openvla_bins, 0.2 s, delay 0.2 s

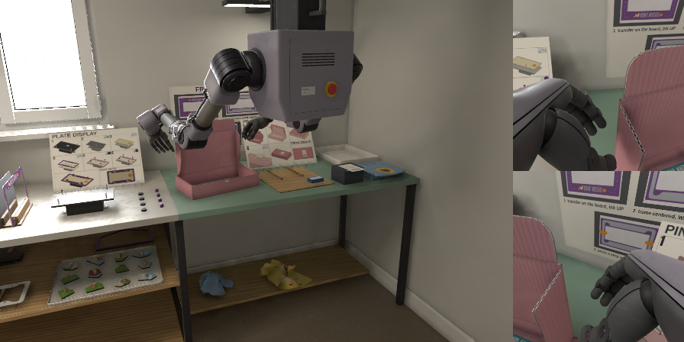R -48 -176 1995, -46 89 -2, -52 -26 81, 34, tips 15 22 124, 23 72 125, 5 71 126, -13 71 122, -33 72 109. L -402 -107 1790, 48 70 53, 52 26 -82, 34, tips 15 -22 124, 23 -71 125, 5 -71 125, -13 -72 122, -33 -72 109. Base. Camera 610, -2 -96 -29

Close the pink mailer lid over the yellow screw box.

131 126 129 127 130 122 116 128 125 128 128 130 128 128 131 128 128 130 128 128 130 128 123 129 124 123 125 131 122 128 133 128 129 122 128 128 123 128 127 122 128 127 122 128 128 128 128
